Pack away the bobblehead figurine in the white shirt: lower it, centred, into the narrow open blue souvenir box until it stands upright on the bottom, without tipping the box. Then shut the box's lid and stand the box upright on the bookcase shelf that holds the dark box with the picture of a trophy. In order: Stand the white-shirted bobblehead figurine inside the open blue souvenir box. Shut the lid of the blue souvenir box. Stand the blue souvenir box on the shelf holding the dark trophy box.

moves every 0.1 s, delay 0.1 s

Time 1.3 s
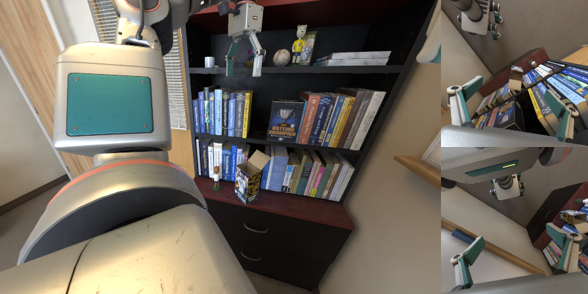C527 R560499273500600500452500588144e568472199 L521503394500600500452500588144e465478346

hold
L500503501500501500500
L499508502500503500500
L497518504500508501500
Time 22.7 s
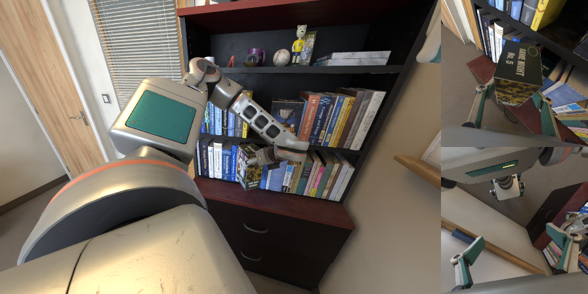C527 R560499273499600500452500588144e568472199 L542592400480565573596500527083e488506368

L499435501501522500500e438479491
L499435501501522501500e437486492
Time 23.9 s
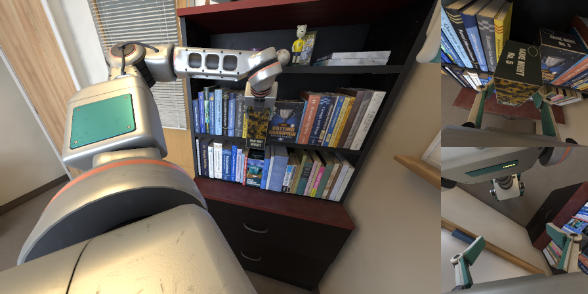C527 R560499273500600500452500588144e568472199 L543540407521565573596500472083e445497362

hold
hold
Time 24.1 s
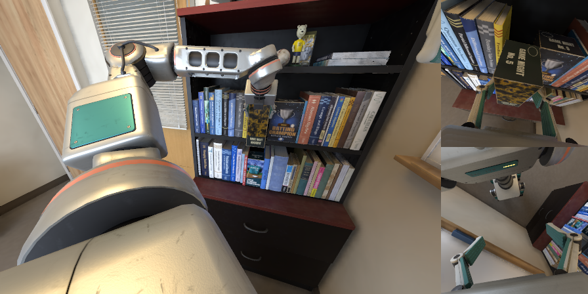C527 R560499273500600500452500588144e568472199 L544539408521565573596500472083e445497361

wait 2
L501500503
L502500508501499499500
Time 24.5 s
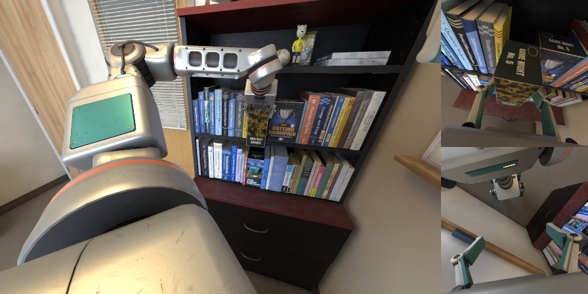C527 R560499273500600500452500588144e568472199 L544539408521564573596500472083e445497361

L505500517
L507501526
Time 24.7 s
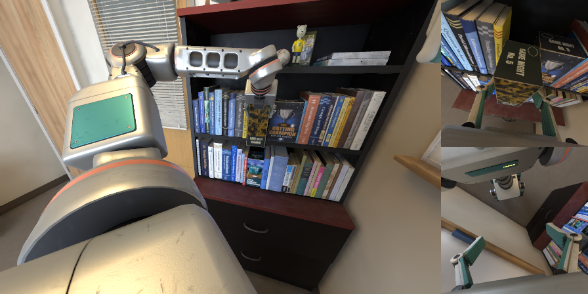C527 R560499273500600500452500588144e568472199 L544539410521564574596500472083e445497362

L509501532
L510502535
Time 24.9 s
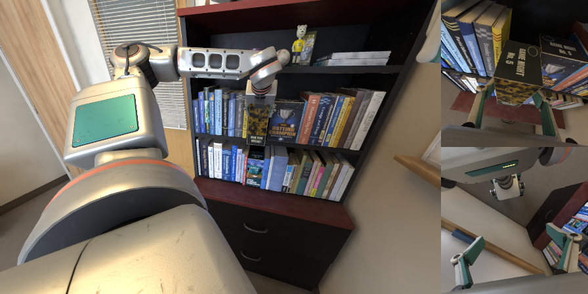C527 R560499273500600500452500588144e568472199 L545539414521564574596500473083e447498362

L510502535
L509503532
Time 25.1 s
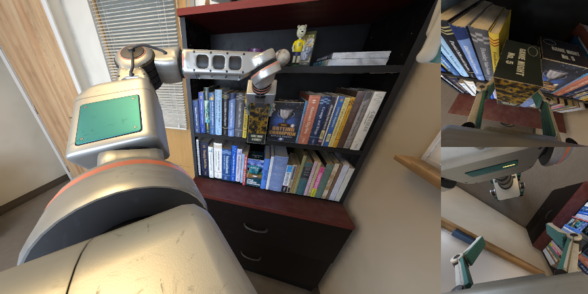C527 R560499273500600500452500588144e568472199 L547539420521564574596500473083e449499364

L507503527
L506505520
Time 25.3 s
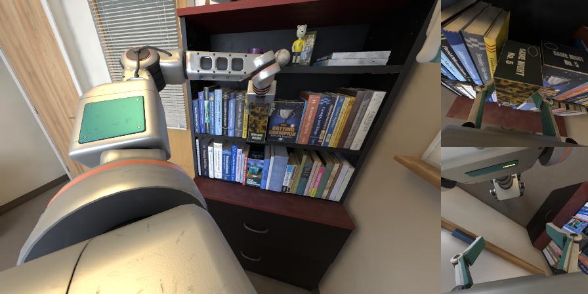C527 R560499273500600500452500588144e568472199 L548540426521564574596500473083e451500365

L504506513
L502506506
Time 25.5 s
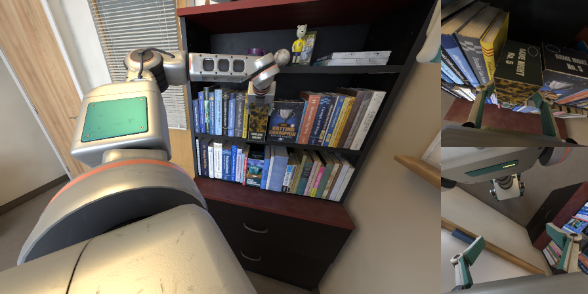C527 R560499273500600500452500588144e568472199 L549541429521564574596500473083e452500366

L501505502
L500504500
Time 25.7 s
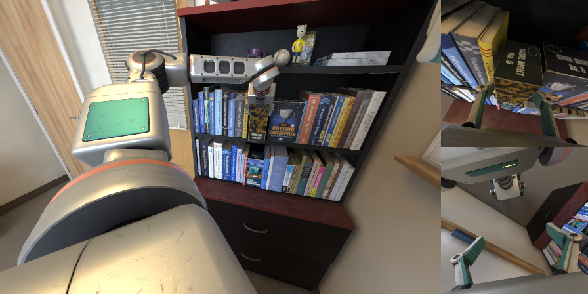C527 R560499273500600500452500588144e568472199 L550542430521564574596500473083e453501366

hold
hold
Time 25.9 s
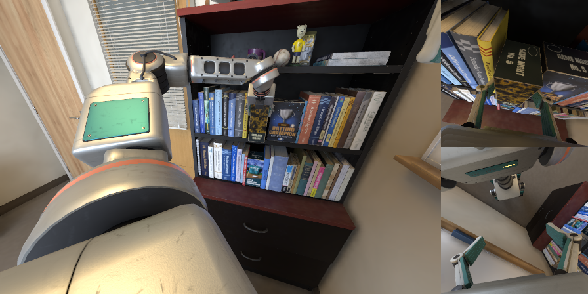C527 R560499273500600500452500588144e568472199 L550543430521564574596500473083e453501367

hold
hold
L500500500500500500500
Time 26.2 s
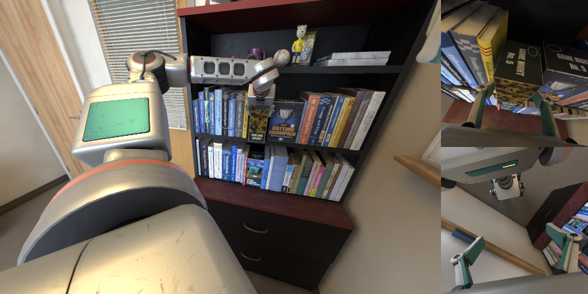C527 R560499273500600500452500588144e568472199 L550543430521563574596500472083e453501367

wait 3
L500500501500500500510
L500500500500500500509
hold
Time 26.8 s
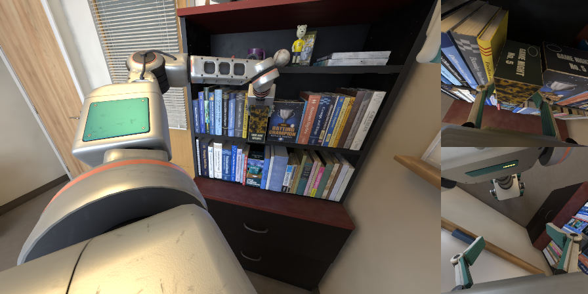C527 R560499273500600500452500588144e568472199 L550543430521563574596500472083e453501367

hold
L500500500
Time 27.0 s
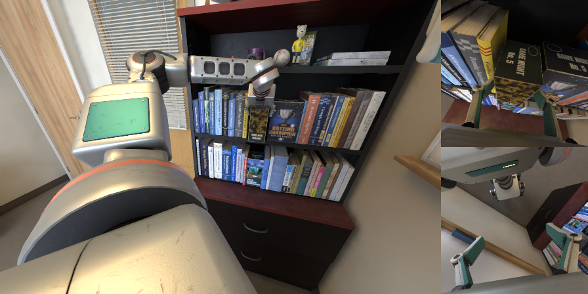C527 R560499273500600500452500588144e568472199 L550543430521563574596500472093e453501367

hold
L500500499
L498501495
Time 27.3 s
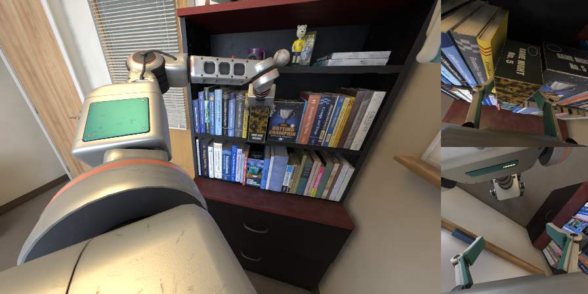C527 R560499273500600500452500588144e568472199 L550543430521563574596500472093e453501367

L496502489
L494504480499500500500
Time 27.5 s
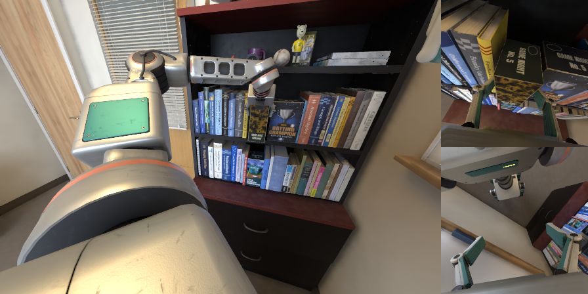C527 R560499273500600500452500588144e568472199 L550543429521563574596500472093e453501366

L492508474
L492516472
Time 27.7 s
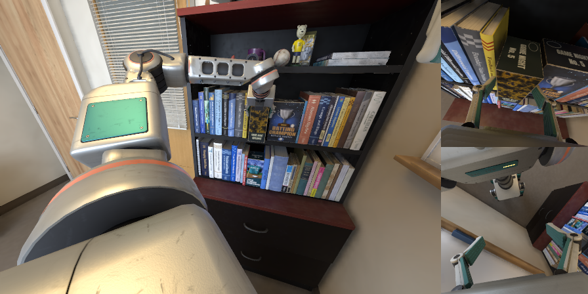C527 R560499273500600500452500588144e568472199 L549543426522564574596500472093e451501366

L493527476499500500494
L496539485
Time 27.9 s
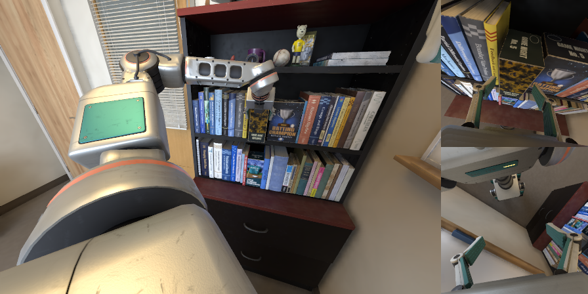C527 R560499273500600500452500588144e568472199 L547546421522564574596500472093e449501366

L498547492499500501483
L500548497
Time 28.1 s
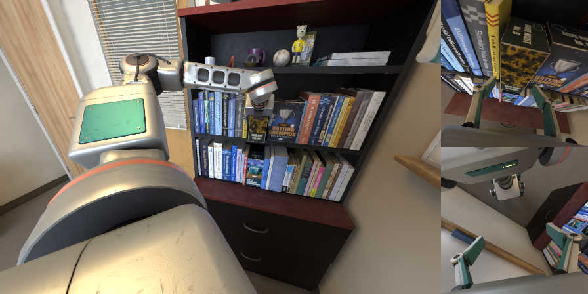C527 R560499273500600500452500588144e568472199 L546553419522564574596500472085e448503367

L500542499499500500488
L500532500
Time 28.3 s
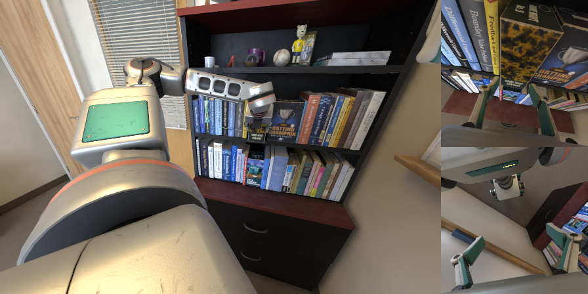C527 R560499273500600500452500588144e568472199 L546561418521564574596500472072e449505368

L500520500
L500510500
